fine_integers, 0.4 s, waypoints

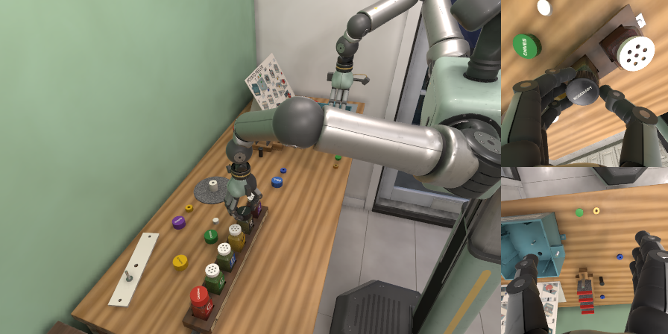R 400 -336 269, 1 0 -100, 0 100 0, 126, tips 0 -75 145, 23 74 147, 0 74 147, -23 74 147. L 602 181 115, 0 1 -100, -68 -73 0, 43, tips 0 29 144, 23 -20 146, 0 -32 147, -23 -23 146. Base. Camera 265 858 859, 33 -73 -60, -93 -37 -5
40023,-33586,26889,4,31345,-28,12610,0,-7532,14508,2303,7365,14673,0,7365,14673,-2303,7365,14673,60189,18055,11537,-29167,11484,96,4317,0,2882,14439,2303,-2047,14562,0,-3206,14662,-2303,-2253,14582,0,0,0

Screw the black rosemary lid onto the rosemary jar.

40044,-33602,26886,3,31339,-37,12610,0,-7528,14510,2303,7360,14675,0,7360,14675,-2303,7360,14675,60254,18103,12685,-29444,10756,119,5906,0,3829,14441,2303,-3333,14663,0,-3829,14663,-2303,-3498,14639,-7,-5,-3
